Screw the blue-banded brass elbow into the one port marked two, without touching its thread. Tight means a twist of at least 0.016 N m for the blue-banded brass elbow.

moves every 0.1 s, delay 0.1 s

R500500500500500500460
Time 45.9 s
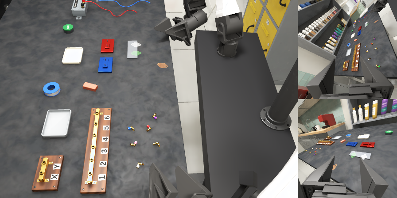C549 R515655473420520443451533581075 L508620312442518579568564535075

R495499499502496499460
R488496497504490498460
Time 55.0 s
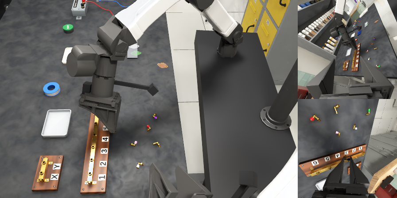C549 R478657357479584450501449414017 L508620312442518579568564535075

R486493480500473533500
R486492480500473534500
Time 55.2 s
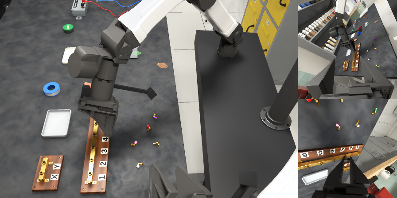C549 R475657353471578445529452417017 L508620312442518579568564535075

R486492480500474534500
R486492480500475534500
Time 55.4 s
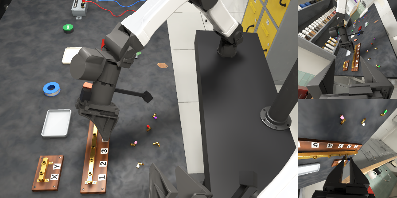C549 R473657350467574441545458422017 L508620312442518579568564535075

R487491480500476534500
R489490480500476534500
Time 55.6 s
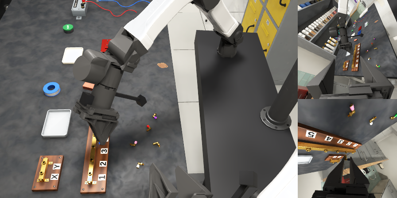C549 R471657347463568436563468429017 L508620312442518579568564535075

R492488480500477533500
R495488483500481527500
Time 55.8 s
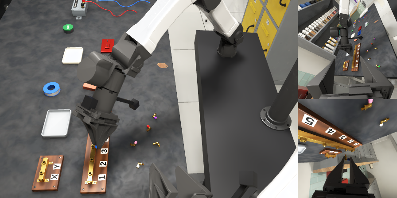C549 R468657344460561432577482439017 L508620312442518579568564535075

R497487487499486521500
R498488492498492513500
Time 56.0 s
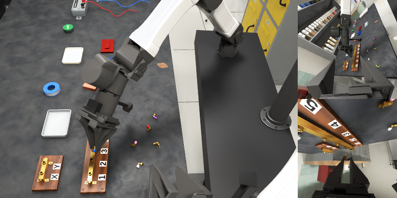C549 R467656342459555428585495447017 L508620312442518579568564535075

hold
R502491496499498504500
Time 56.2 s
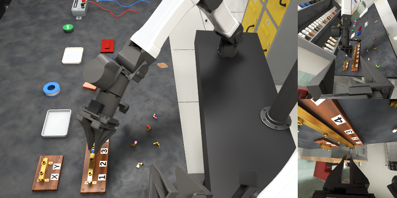C549 R467656341458552426587500450017 L508620312442518579568564535075

hold
hold
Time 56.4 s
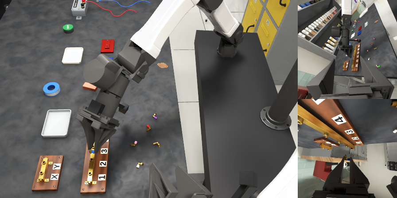C549 R467655341458552426587501451017 L508620312442518579568564535075

R501494497
R501506496499499501500
R501520494499499500500
